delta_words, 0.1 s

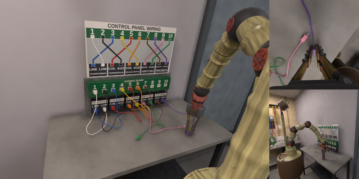R 386 588 773, -4 100 -4, 77 0 -64, 13. Base. Camera 612, 3 40 92, 100 -8 0

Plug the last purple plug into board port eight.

R left 1 up 10 away 3 cw 1 close 13 B500500500
